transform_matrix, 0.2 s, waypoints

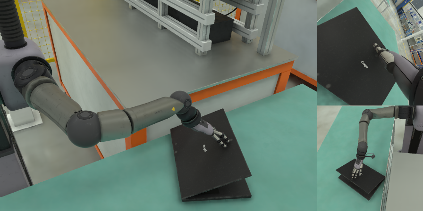R 504 -433 98, -8 3 -100, 90 -42 -9, 26, tips 46 87 63, 22 121 81, 4 132 80, -14 118 87. Camera 27 -977 784, 40 70 -60, 87 -49 1
matrix: 0.422 0.903 -0.081 0.504 0.907 -0.421 0.034 -0.433 -0.004 -0.088 -0.996 0.098; gripper: 0.026; thumb: 0.046 0.087 0.063; index: 0.022 0.121 0.081; middle: 0.004 0.132 0.080; ring: -0.014 0.118 0.087

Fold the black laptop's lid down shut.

matrix: 0.422 0.906 -0.036 0.514 0.907 -0.422 0.013 -0.440 -0.004 -0.038 -0.999 0.053; middle: 0.003 0.131 0.082; ring: -0.015 0.122 0.082
